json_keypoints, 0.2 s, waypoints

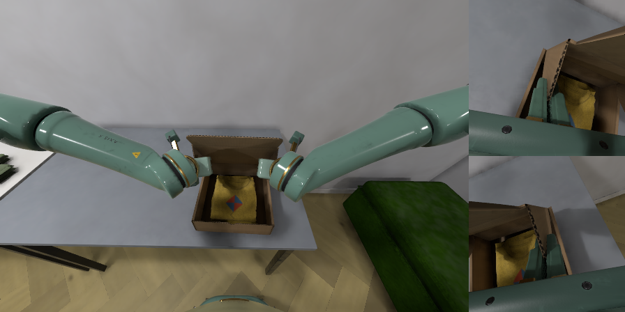R 456 -123 244, 71 -6 -71, -14 -99 -6, 3. L 464 116 242, 71 0 -71, 10 -99 10, 3. Base. Head 0 45. Camera 132 0 620, 71 0 -71, 0 -100 0
{"right": {"points": [371.0, -115.8, 328.9, 457.4, -111.6, 245.0, 454.2, -134.2, 243.7]}, "left": {"points": [379.0, 115.8, 327.3, 465.0, 104.8, 243.4, 462.6, 127.6, 241.2]}, "base": [0.0, 0.0, 0.000], "head": [-0.001, 0.786]}

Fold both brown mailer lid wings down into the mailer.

{"right": {"points": [366.4, -114.6, 324.6, 454.7, -108.5, 242.6, 451.5, -133.5, 241.1]}, "left": {"points": [375.1, 115.2, 320.9, 462.8, 103.1, 238.9, 460.2, 128.1, 236.4]}, "head": [0.000, 0.785]}
